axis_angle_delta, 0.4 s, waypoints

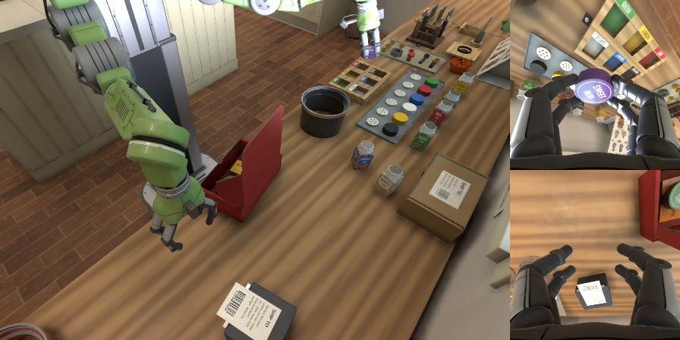R 564 -297 172, 0 0 -100, 1 100 0, 65, tips 18 -40 146, 18 40 146, -18 40 146, -18 -41 147. L 480 597 203, 26 22 -94, -63 78 0, 46, tips 19 30 146, 18 -32 146, -18 -29 146, -18 28 146. Base. Camera 876 -412 727, -44 46 -77, 72 70 0

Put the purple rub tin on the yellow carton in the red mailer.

right position: 0.0 -0.1 0.0; gripper: 6.6; thumb: 0.0 -0.1 0.0; index: 0.0 0.0 0.0; middle: 0.0 0.1 0.0; ring: 0.0 0.0 0.0
left position: 1.6 -15.6 -0.3; rotation: 0.01 -0.04 -1.00 6.3; gripper: 3.1; thumb: 0.0 -0.9 -0.2; index: 0.1 1.4 -0.3; middle: 0.1 1.4 -0.3; ring: 0.1 -1.2 -0.3
